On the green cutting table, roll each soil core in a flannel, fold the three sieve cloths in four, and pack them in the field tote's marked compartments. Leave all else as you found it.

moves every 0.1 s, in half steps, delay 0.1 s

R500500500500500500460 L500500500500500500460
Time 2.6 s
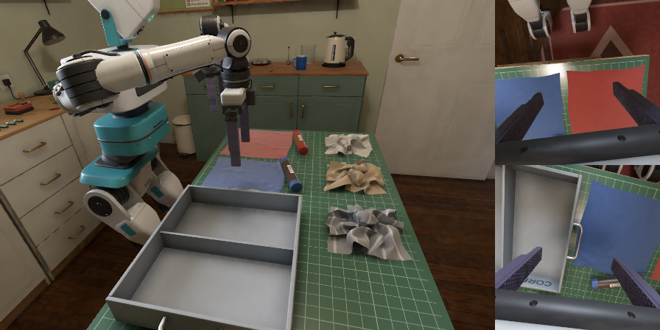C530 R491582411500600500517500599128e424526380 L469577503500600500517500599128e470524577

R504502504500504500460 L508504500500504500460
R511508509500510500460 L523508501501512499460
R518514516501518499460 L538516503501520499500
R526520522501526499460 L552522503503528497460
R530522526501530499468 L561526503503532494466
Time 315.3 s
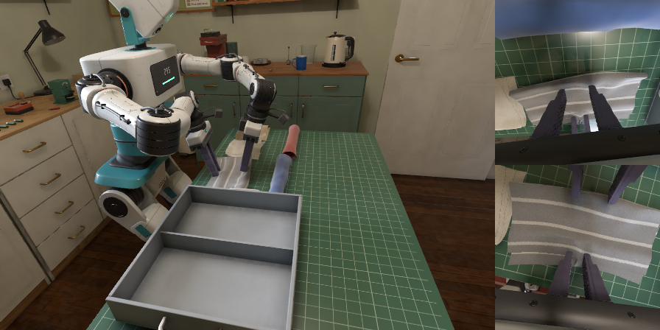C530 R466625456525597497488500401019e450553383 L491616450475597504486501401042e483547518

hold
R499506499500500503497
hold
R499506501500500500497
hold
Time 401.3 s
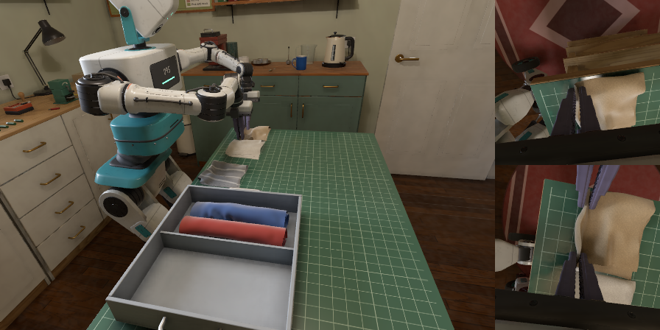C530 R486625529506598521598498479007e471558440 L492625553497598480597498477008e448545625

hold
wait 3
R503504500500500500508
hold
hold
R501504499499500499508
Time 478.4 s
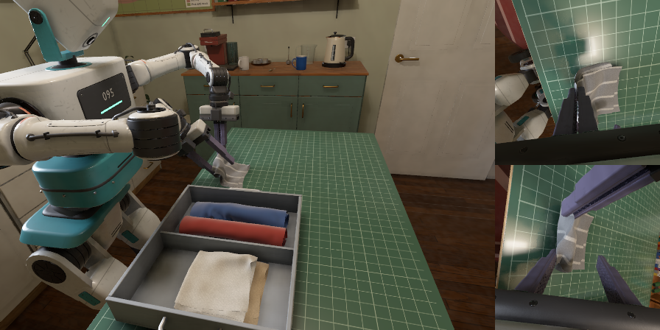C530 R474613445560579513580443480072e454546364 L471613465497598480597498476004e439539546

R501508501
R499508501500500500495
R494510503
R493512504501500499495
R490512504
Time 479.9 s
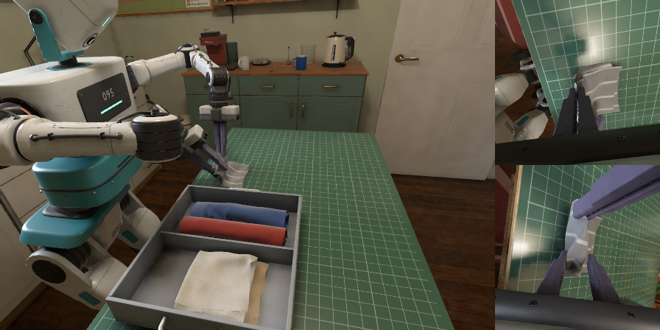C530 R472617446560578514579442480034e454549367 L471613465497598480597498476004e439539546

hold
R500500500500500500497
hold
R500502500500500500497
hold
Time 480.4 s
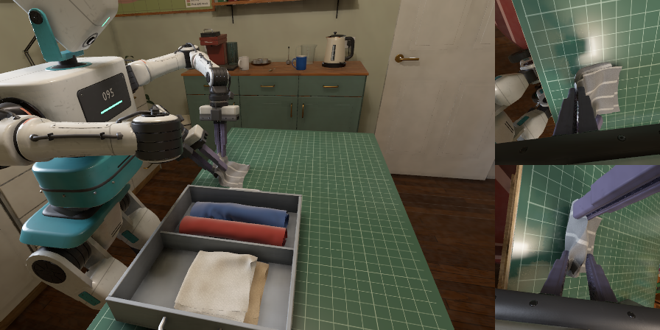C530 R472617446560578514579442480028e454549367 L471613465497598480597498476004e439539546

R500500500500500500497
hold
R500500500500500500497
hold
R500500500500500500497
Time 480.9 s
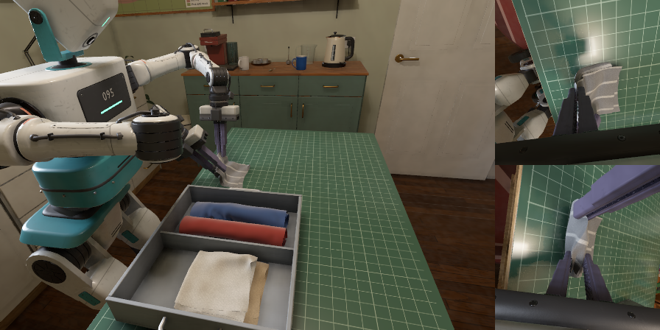C530 R472617446560578514579442480022e454549367 L471613465497598480597498476004e439539546

hold
R500500500500500500497
hold
R500500500500500500497
hold
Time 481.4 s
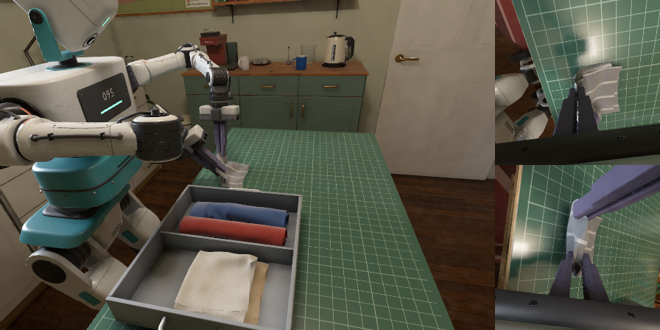C530 R472617446560578514579442480014e454549367 L471613465497598480597498476004e439539546

R500500500499500501497
hold
R497502500
hold
R497502500
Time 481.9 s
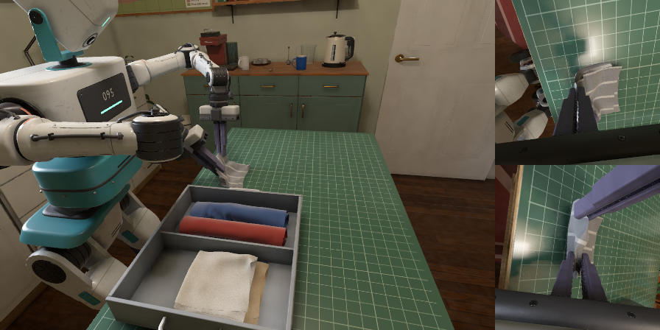C530 R471617446560579513580443480013e454549367 L471613465497598480597498476004e439539546

hold
R499502501
R497502500
R497502500
R497502500
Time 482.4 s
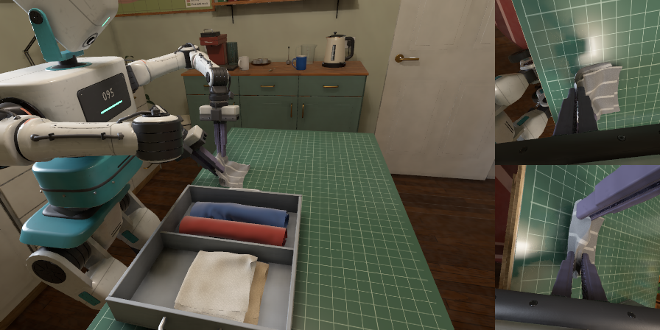C530 R471618446560579513580443480013e454550367 L471613465497598480597498476004e439539546

R499502501
R499502501
R497502500
hold
R499502501
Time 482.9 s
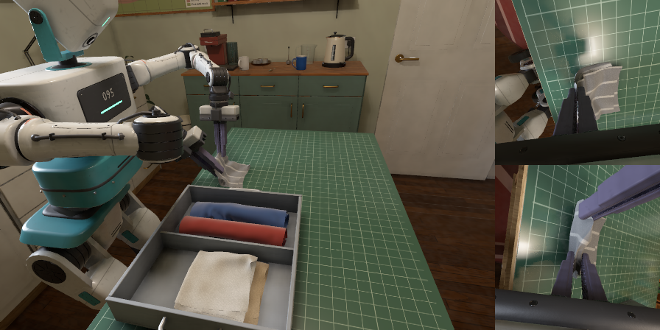C530 R470618446560579513580443480013e454550368 L471613465497598480597498476004e439539546

R499502501
R497502500
hold
R497500500
R499500501
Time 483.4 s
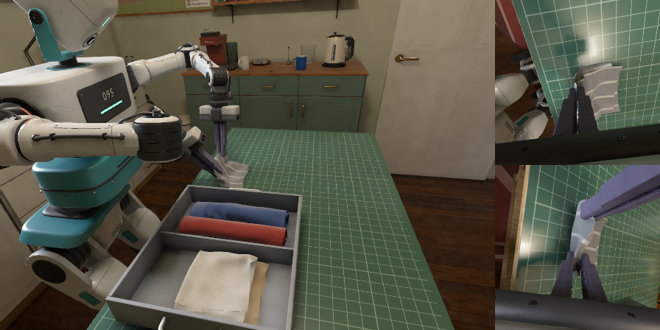C530 R469619446560579513580443480013e454550368 L471613465497598480597498476004e439539546

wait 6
R500500500500500500496
hold
hold
R500502500
hold
R497502500500500500497
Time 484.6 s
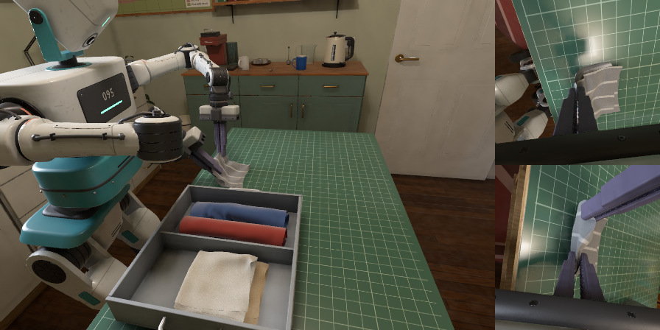C530 R469619446560579513580443480009e454550368 L471613465497598480597498476004e439539546

hold
R500500500500500500497
hold
hold
R500496500501500504505 L503496500
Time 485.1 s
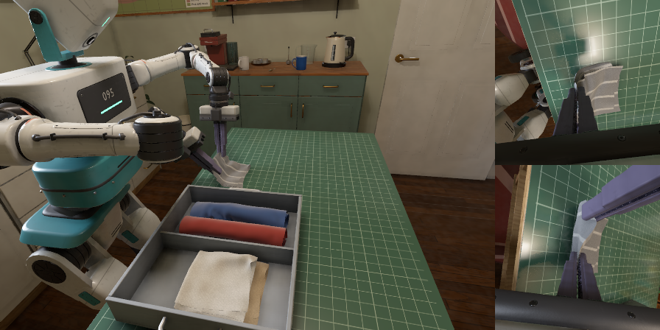C530 R469619446560579513580443480003e454551369 L471613465497598480597498476004e439539546

R500490500504500510500 L507492499499500499500
R501482499504500516500 L511486498499500496500
R503478497504500519500 L513482496499500496500
R506476497505500520500 L514478498499500496500
R510476499506498521500 L516478496
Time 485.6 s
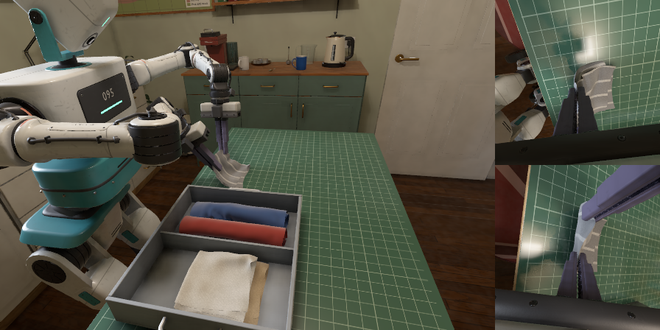C530 R470615446550585516586454478004e454549364 L473609465499598479597495476004e439538545

R514476498506500521500 L517478498500500497500
R516476496506500521500 L519478496
R517476495505500520500 L517476495
R519474496505500520500 L517474495
R521468496505500520500 L520466495e506480492
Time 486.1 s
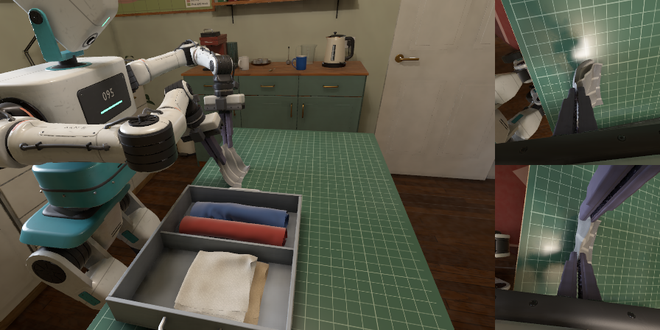C530 R474608445531593521594473477004e454547356 L478603463501598478597494476004e440536544

R523462492506500521500 L521460494
R522458491506500521500 L521458494
R520454492505500520500 L520456492501500501500
R517448489501498513500 L517450489501498501500
R517444484500496506500 L515444483500496500500
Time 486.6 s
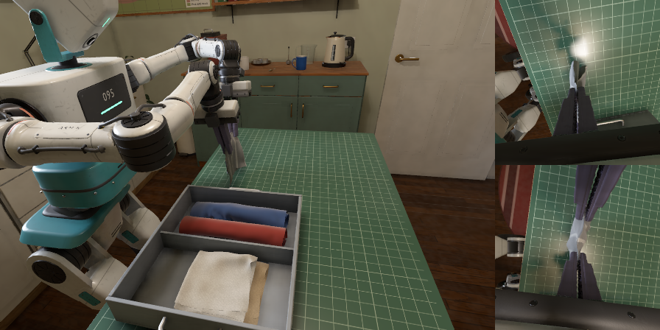C530 R480596443513596526597494476004e454545354 L484591462500598479597495476004e443531540

R516442476500494500500 L513440476500494500500
R515442469500494500500 L511444471500494500500e515468472
R517450459500492500500 L511452459499492499500e515464467
R517462451499490499500 L510462452500490497500e520472462
R515474455500492497500 L508472456500492497500e518482467
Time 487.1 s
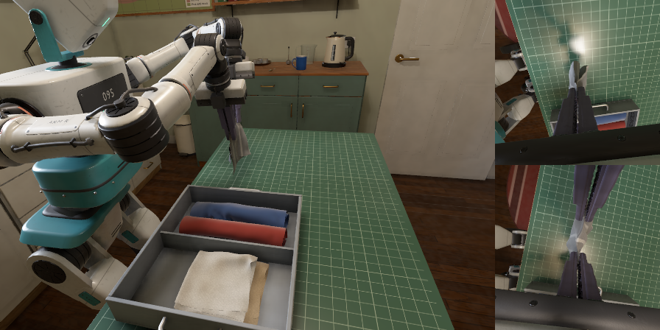C530 R484581435510596526598494483004e453538350 L487576453502598479598494483004e448523533

R511482468500494497500 L507480469499494499500e511486476
R505490485 L503490486
R502496496499500501500 L502498496
hold
hold
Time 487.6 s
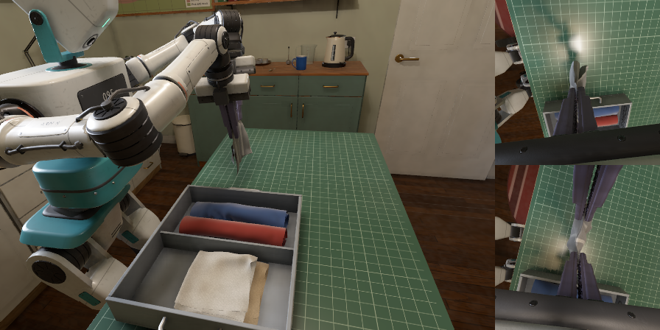C530 R486578429510596527599493486004e451537345 L488573447504598478599493486004e450520527

hold
hold
hold
hold
hold
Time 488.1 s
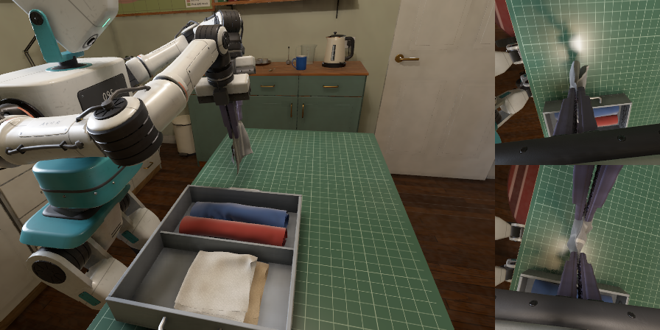C530 R486578429510596526599493486004e451537345 L488573447504598478599493486004e450520527

hold
hold
hold
hold
hold
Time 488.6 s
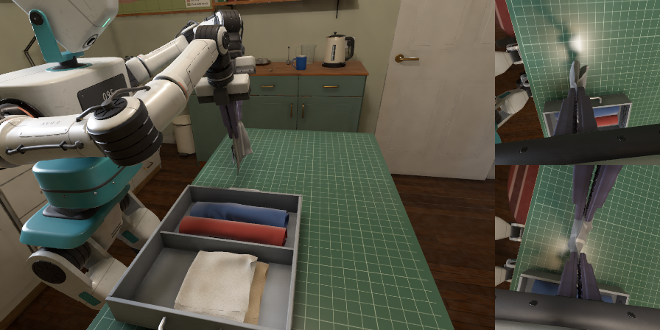C530 R486578429510596526599493486004e451537345 L488573447504598478599493486004e450520527

R505496485500498497500 L505494485500498497500
R512490466500494497500 L510488466499494496500
R520482445500492494500 L513482447500492494500
R527480433499492493500 L518480434500492494500
R530482427499490493500 L523484429499492493500
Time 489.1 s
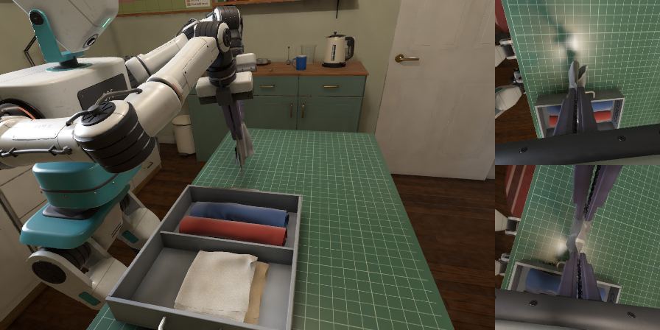C530 R490575420513595527599489490004e450537340 L491570439508597479599490491004e453518522

R533488427499490496500 L528488427497490491500e519478435
R535494429499492496500 L530494427499490493500e516480433
R538498429499492493500 L530498427500490492500e516486430
R539500428499490493500 L530500427499490493500e513492430
R539500428500490494500 L532500429499492493500
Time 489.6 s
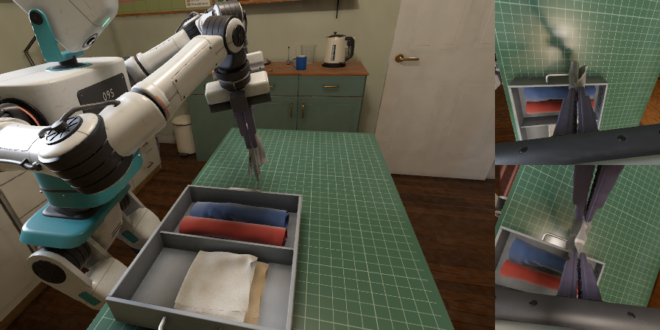C530 R499573400516595528599484499004e445537329 L499568418516597480599484500004e459513503

R538500429500492494500 L532500429499492493500
R539498430499492493500 L532498429499490493500
R539498430499492493500 L532498429500490492500
R537498432499492493500 L530498430500492492500
R530500444500494494500 L524500444499494493500
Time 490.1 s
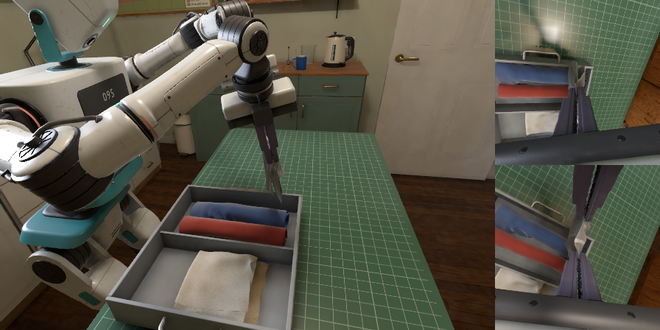C530 R510572380518594529597478508004e441539322 L507567399523596482597478508004e461513481

R522500460499496496500 L518500461499496496500e491500456
R512500481 L510498482
L503498494499498499500
R500500500500500500500
hold
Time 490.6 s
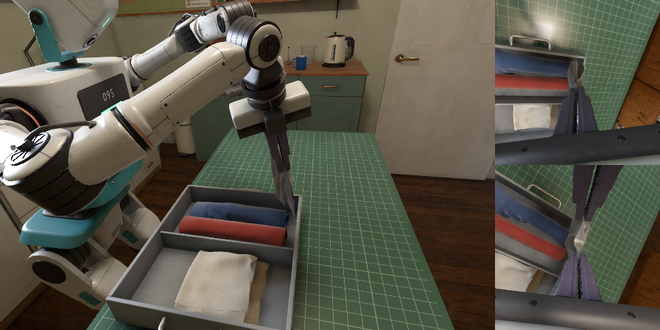C530 R514572373520593529596476511004e440539321 L511567391526595482596476511004e459513470

hold
hold
hold
B500500499
B500500490
B500500475
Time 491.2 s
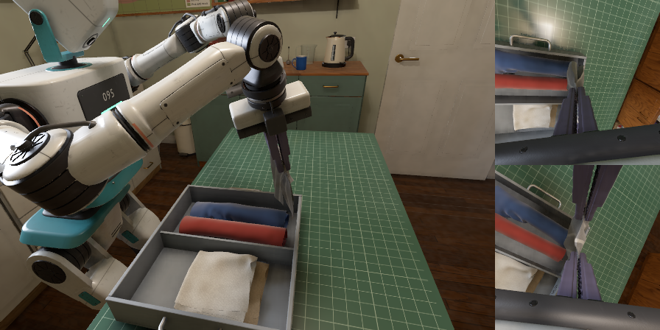C530 R514572373520593530597476510004e440539320 L511567391526595482596476511004e459513470

R499500496 B500500458
L499500496 B500500445
B500500438
L499500499 B500500437
B500500440
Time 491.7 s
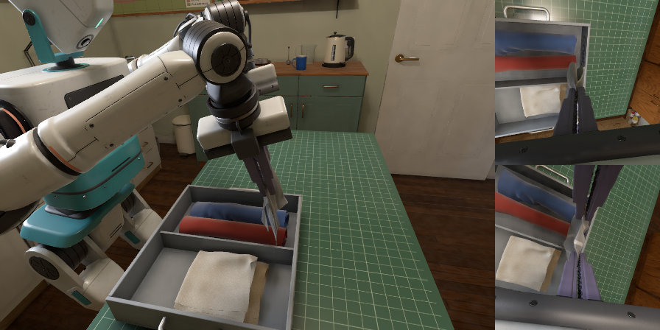C530 R503573349525593526597476494004e421539310 L503567368522595478597476495004e465514454

B500500449
B500500463
B500500480
L503500503
R503500503
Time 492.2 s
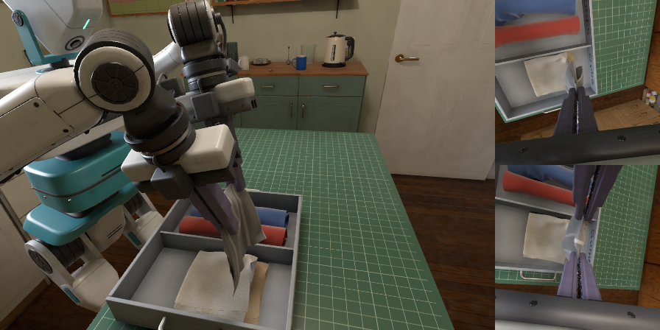C530 R488572328529593522595476478004e400539304 L491567347519595475595476479004e468513438

hold
hold
hold
hold
hold
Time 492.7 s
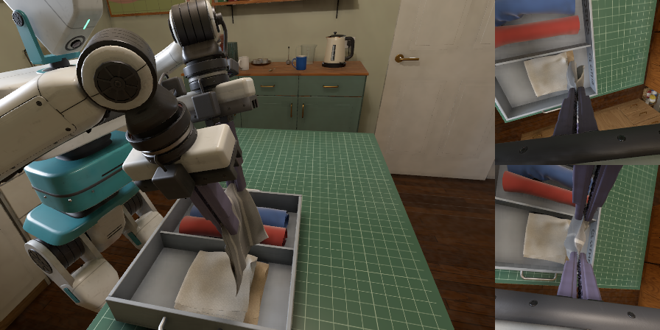C530 R488573329529593521595476478004e401539304 L491567347519595474595476479004e469514438

hold
hold
hold
hold
hold
R500512500 L500512500
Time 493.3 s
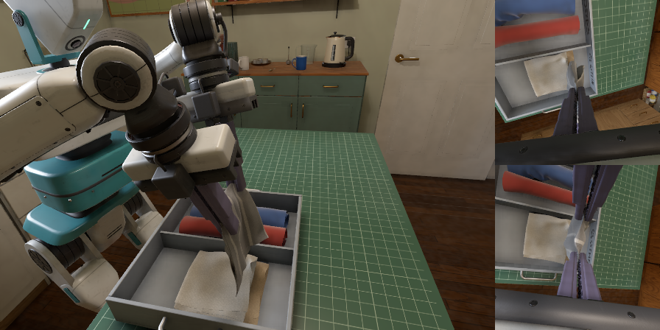C530 R488573329529593521595476478004e401539304 L491567347519595474595476479004e469514438

R499526501 L500526500
R497542500 L499542501
R497552500 L497552500
R497556500 L496556501
R493556501 L496554501
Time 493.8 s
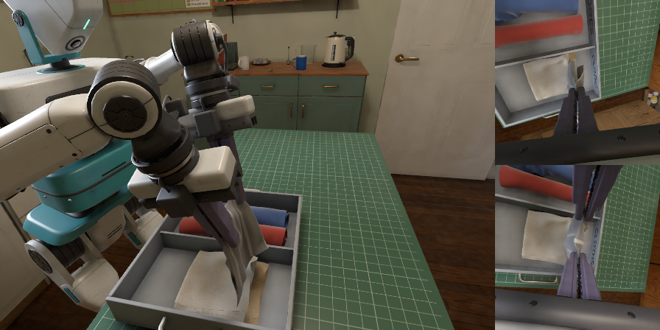C530 R488581329529593521595476478003e399544302 L491576347519595474595476479004e471517439

R489550502 L491550503e508514503
R486544502 L484544504e506508503
R480538505 L480538505e506508503
R477536505 L477536505e506508503
R476534506 L474534508e504506504
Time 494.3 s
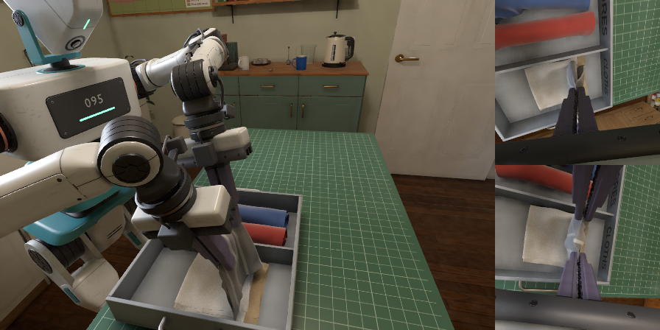C530 R485594330529593521595476478004e394550299 L488589348519595474595476479004e473521440

R473534506 L473532506e503504503
R470534506 L473532506
R470530506 L471532508501502501500
R471532508 L471532508
R473532506 L473532506
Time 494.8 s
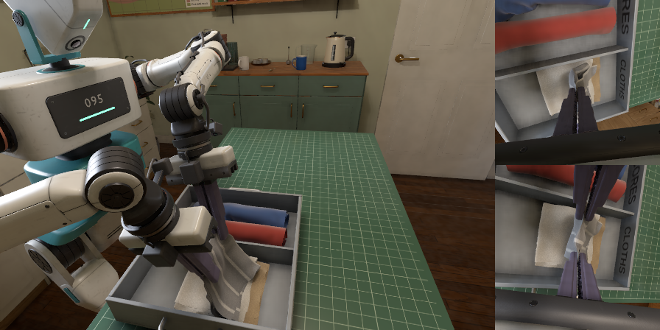C530 R477604331529593521595476478004e387555296 L480599350518595475595476478004e474523441

R473530506 L473530506
R477526505 L476526506
R480522505 L480522505
R481520504 L481520504
R481520504 L481520504
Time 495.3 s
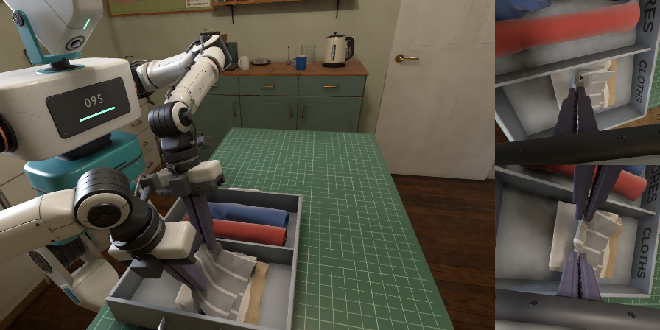C530 R470611333529593521595476478004e380558294 L473606351518595475595476478004e475525440

R483518505 L484518504
R487514504 L487516504e496496496
R491512503 L490512504e496494496
Le500500500
hold
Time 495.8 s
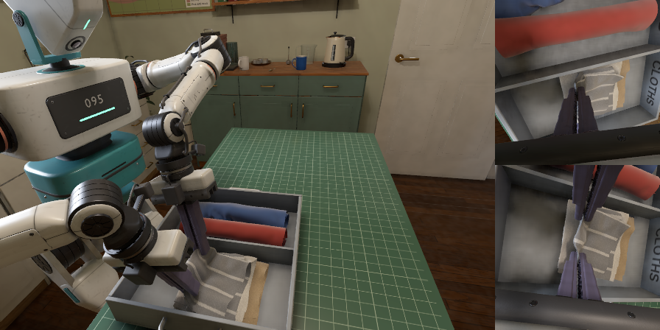C530 R466616334529593521595476478004e377560293 L469611352518595475595476478004e474525439

R499500499 L500500500
hold
hold
hold
R501498499500500500540
R503496500
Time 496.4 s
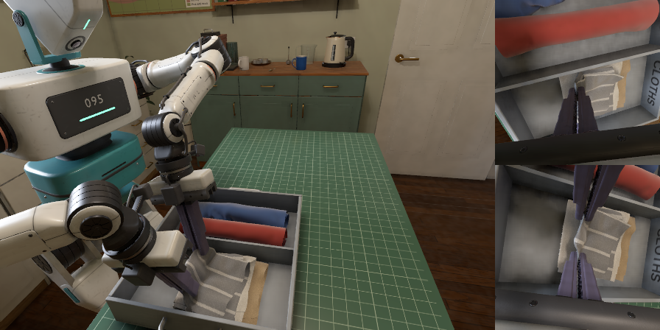C530 R466616334529593522595476478004e376560293 L469611352518595475595476478004e474525439

R503494500
R503492500
R500488500
R496486498
R494484500
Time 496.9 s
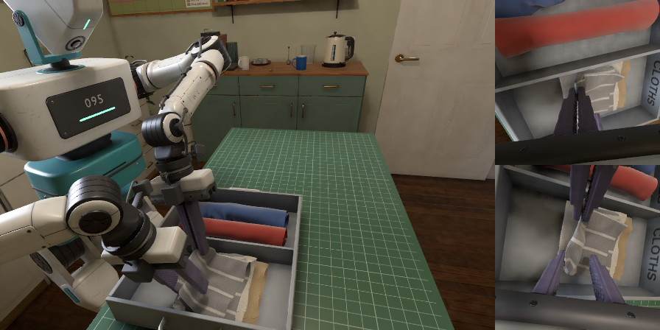C530 R467614334529593521595476478044e377559293 L469611352518595475595476478004e474525439

R494480500
R494474497
R496468496
R495464494
R493462493
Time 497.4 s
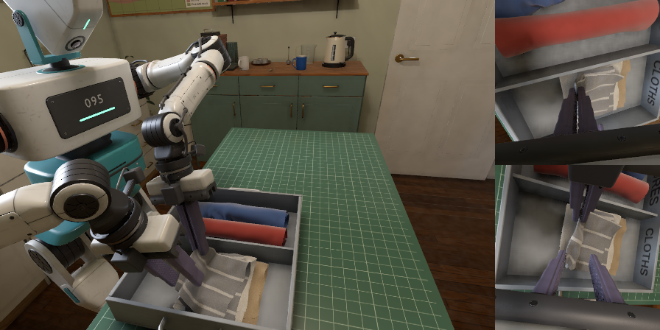C530 R465607333529593521595476478044e376557293 L469611352518595475595476478004e474525439

R496460490
R498462489
R499468490
R499476493
hold
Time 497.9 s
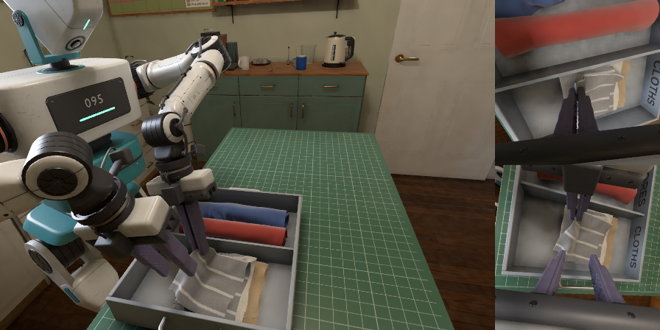C530 R464597330529593522595476478044e376553292 L469611352518595475595476478004e474525439

R501496499
hold
R500500500
hold
L496502501
L490504501
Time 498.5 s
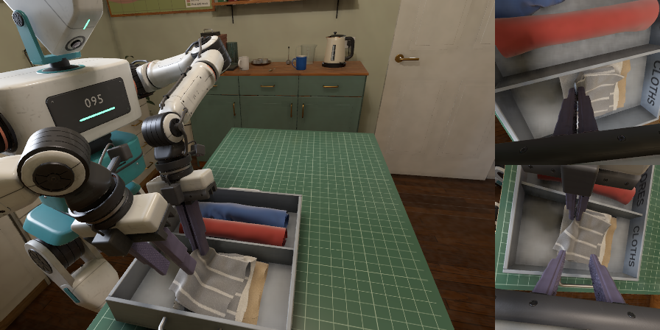C530 R464596330529593522595476478044e376552292 L469611352518595475595476478004e474525439

L484508504
L481512507
L481514507
L480514505
L480514505
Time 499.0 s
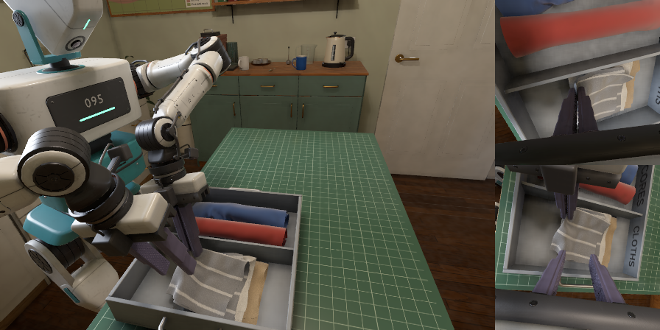C530 R464596330529593522595476478044e376553292 L464614354518595475595476478004e474526439

L483514505
L487510504
L490508504
L494504503
hold
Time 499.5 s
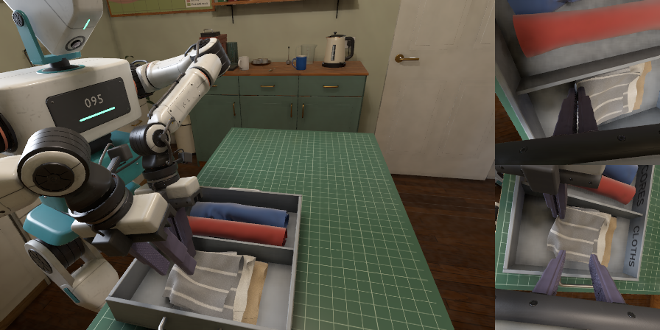C530 R464596330529593522595476478044e376553292 L460617355518595475595476478004e474527438

hold
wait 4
L496500501500500500524
L491500503500500503500
L487502504501500507500
L484504504503500509500
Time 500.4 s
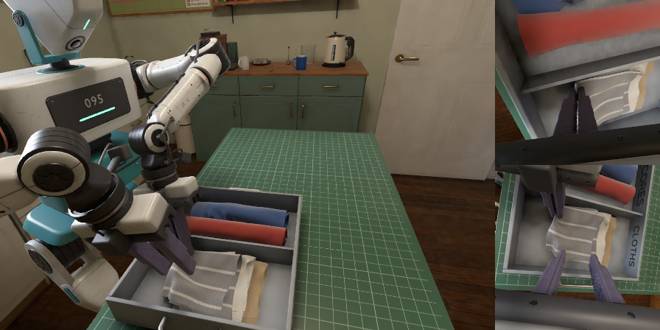C530 R464596330529593522595476478044e376553292 L459617355516595475595478478004e474527438

L484506504503500509500
L484506504503500509500
L483504505501500507500
L484504504501500504500
L486502502e496494496
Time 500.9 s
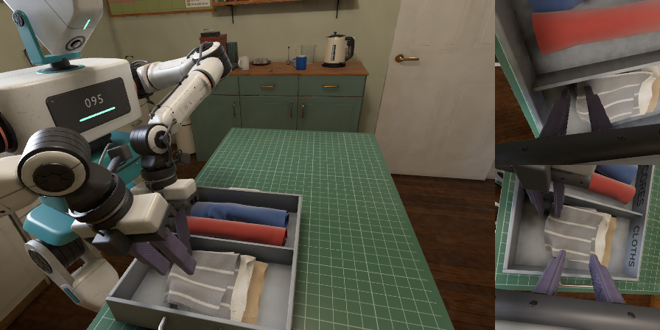C530 R464596330529593522595476478044e376553292 L455618357509597477596485478028e475529438

L486500502
L489496502
L493488501
L499470501
L503452500
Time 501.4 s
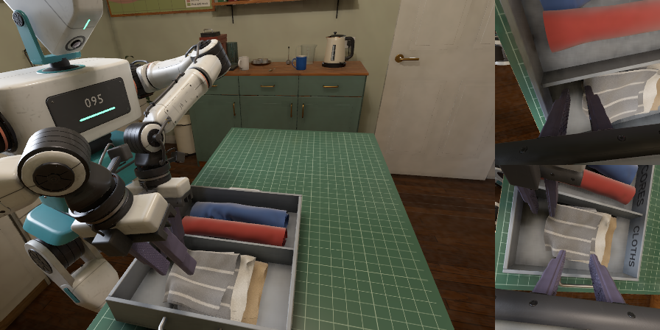C530 R464596330529593522595476478044e376553292 L452616357509597477596486478028e474527438

L511438500
L518428499e499468520
L525426506e501466527
L524430513e503470530
L518444516e503476527
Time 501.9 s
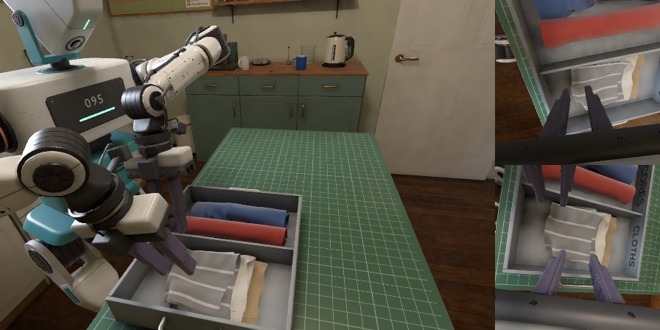C530 R464596330529593522595476478044e376553292 L456598358509597477596486478028e474520443

L514462515e502482523
L508482509
hold
L500500500
hold
hold
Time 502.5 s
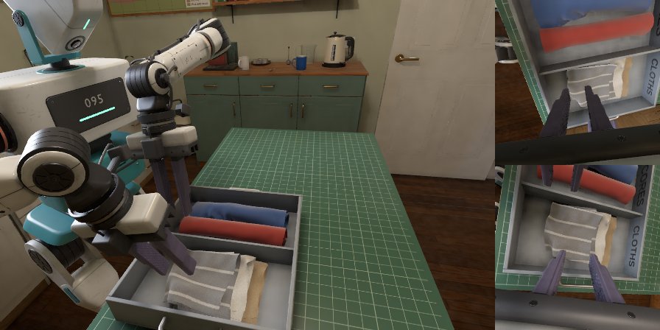C530 R464596330529593522595476478044e376553292 L459591361509597477596486478028e474516447

hold
R493508504501500507495 L501494513500500503500
R483516508501500516500 L502488526
R474524513501500524500 L503482541
R467530517501500530500 L503478552500500503500
R465534519500500533500 L502476558501500504500
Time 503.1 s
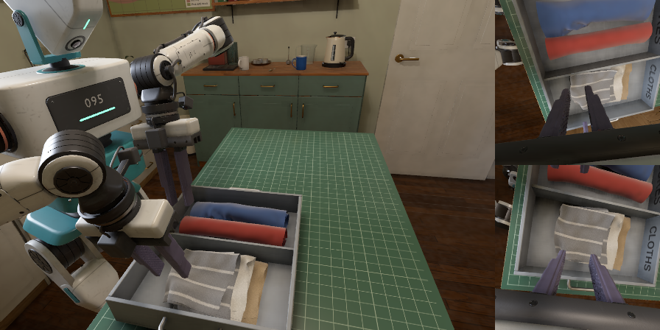C530 R459600332516596522597489478038e379553293 L459588367508597477597487478028e476515453

R467534517500500533495 L502478558e507486554
R474534513499500528500 L502480564504500504500e504486557
R480532511502500523495 L502482569507500504500
R484532509504500521500 L505482572506500503500
R487532507502500520495 L505482572506500503500
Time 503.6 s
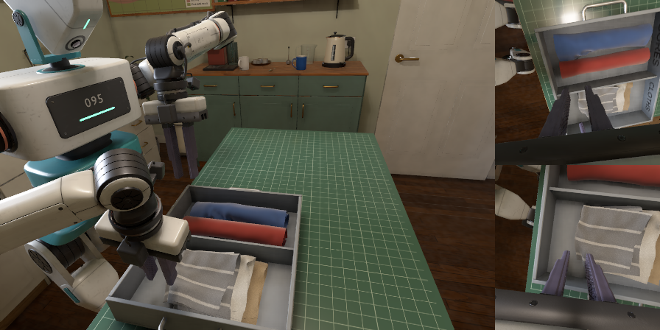C530 R453608336492597523597514478029e388555297 L460582383504598479597491478028e478512470

R490530507501500516500 L504484568
R491528505501500510495 L502486561504500502500
R496528504501500507500 L503490555
R501524501501500504495 L503492550e493500548
R501522501 L503494538e492498541
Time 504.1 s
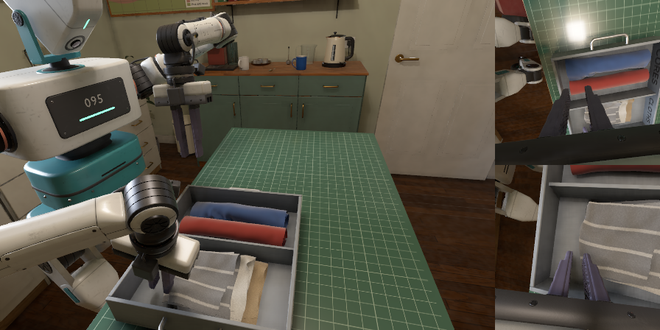C530 R450617337478594525594528478013e393558299 L461578403503598481597493477028e478513487

R499522499500500500496 L502496528
R499518499 L501498518
R501512499499500499497 L501498510
hold
R500502500500500500497
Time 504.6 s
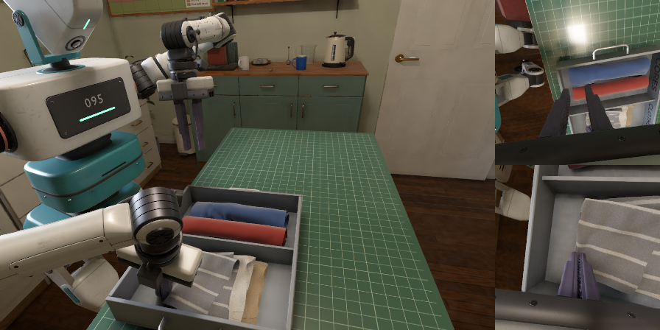C530 R450621337478594525594528478002e393560300 L461577409503598482597493477028e477513494

hold
R499502501 L500500500
hold
hold
R497502500
R493502498
